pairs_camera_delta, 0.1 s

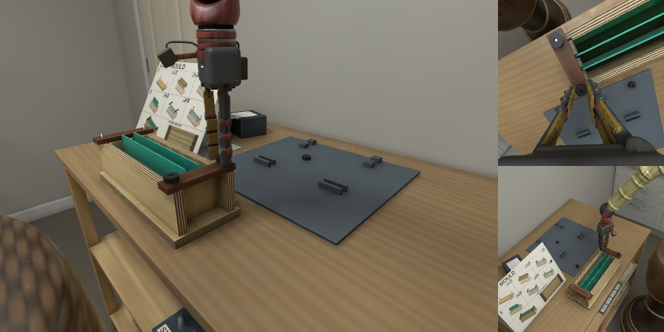R -49 -27 524, 1 92 40, -36 -37 86, 24. Base. Camera 325, -1 -92 -40

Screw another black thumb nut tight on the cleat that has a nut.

position x=+1 y=+2 z=+2 rotation rx=+0.3 ry=+28.4 rz=+12.4 grip=-23 | base forward=+0 left=+0 turn_left=+0.0
